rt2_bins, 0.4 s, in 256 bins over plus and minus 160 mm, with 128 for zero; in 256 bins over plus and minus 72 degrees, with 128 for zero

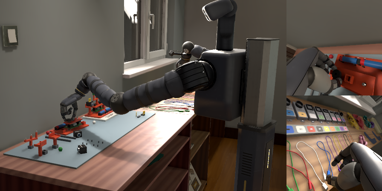R 573 -499 211, -4 -8 -100, 81 -59 1, 13, tips 15 27 124, 15 66 126, 7 44 74, -10 40 66, -22 39 60. L 727 277 75, 0 0 -100, -58 -82 1, 9, tips 15 -31 125, 15 -66 126, 7 -43 74, -10 -40 66, -22 -39 60. Base. Camera -587 1343 551, 61 -77 -21, -78 -62 2

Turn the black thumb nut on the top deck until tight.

0 128 128 128 128 128 128 223 128 128 128 128 128 128 128 128 128 128 128 128 128 128 128 128 128 128 128 128 46 255 129 117 123 131 145 122 128 128 126 128 128 126 129 127 126 128 128 128
